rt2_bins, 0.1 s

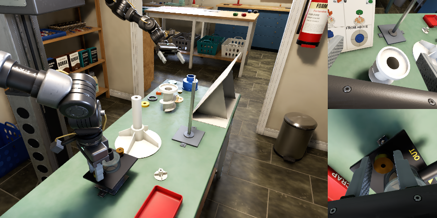R 391 -443 846, 0 0 -100, -76 65 0, 33. L 549 246 985, 53 -74 -41, -76 -63 17, 110. Base. Camera 649 -891 1356, -11 86 -51, 99 14 2

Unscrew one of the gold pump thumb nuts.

0 128 129 128 128 128 89 177 128 128 128 128 128 128 0 128 128 128
